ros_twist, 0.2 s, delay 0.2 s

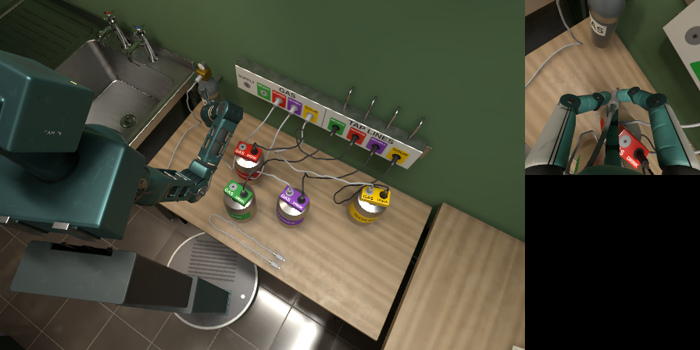R 522 -87 286, 47 4 -88, 0 -100 -4, 12, tips 0 -11 149, 14 8 150, -13 8 149. Base. Camera -144 -350 1293, 40 7 -91, 11 -99 -2

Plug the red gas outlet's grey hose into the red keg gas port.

twist: {linear: {x: 0.000, y: 0.000, z: 0.000}, angular: {x: 0.00, y: 0.00, z: 0.00}}
gripper: {position: 0.021}
thumb: {thumb_x: 0.000, thumb_y: 0.000, thumb_z: 0.000}
index: {index_x: 0.000, index_y: 0.000, index_z: 0.000}
middle: {middle_x: 0.000, middle_y: 0.000, middle_z: -0.005}
cmd_vel: {linear: {x: -0.111, y: 0.000}, angular: {z: 0.02}}
